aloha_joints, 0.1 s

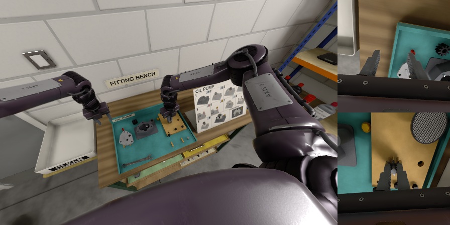R joints 97 23 -126 84 -57 9 134, 526 -147 876, 0 -1 -100, 31 -95 1, 11. L joints 101 29 -125 71 -63 18 -35, 587 234 929, 0 0 -100, 19 -98 0, 52. Torso joints 784. Base. Camera 130 -21 1487, 58 -18 -80, -29 -96 0
[1.760, 0.499, -2.188, 1.246, -1.107, 0.317, -0.609, 0.47, 1.700, 0.405, -2.205, 1.464, -1.001, 0.165, 2.333, 0.10, 0.784, 0.000, 0.000, 0.000]

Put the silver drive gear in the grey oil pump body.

[1.760, 0.501, -2.188, 1.248, -1.107, 0.316, -0.609, 0.47, 1.762, 0.407, -2.170, 1.508, -1.059, 0.196, 2.318, 0.00, 0.784, 0.000, 0.000, 0.000]
